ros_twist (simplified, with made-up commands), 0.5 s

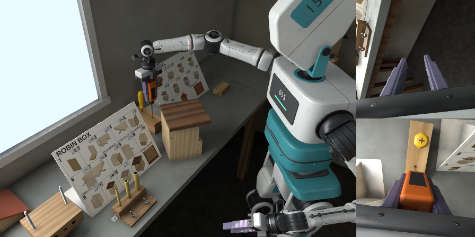R 599 -428 201, 0 0 -100, -79 -62 0, 42. L 345 204 -10, 68 -38 -62, -69 -8 -72, 40. Base. Camera 608 787 985, -9 -79 -61, -99 13 -1

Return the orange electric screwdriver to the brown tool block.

right_twist: {linear: {x: 0.001, y: 0.000, z: -0.027}, angular: {x: 0.00, y: 0.00, z: 0.00}}
right_gripper: {position: 0.032}
left_twist: {linear: {x: 0.000, y: 0.000, z: 0.000}, angular: {x: 0.00, y: 0.00, z: 0.00}}
left_gripper: {position: 0.040}
cmd_vel: {linear: {x: 0.000, y: 0.000}, angular: {z: 0.000}}
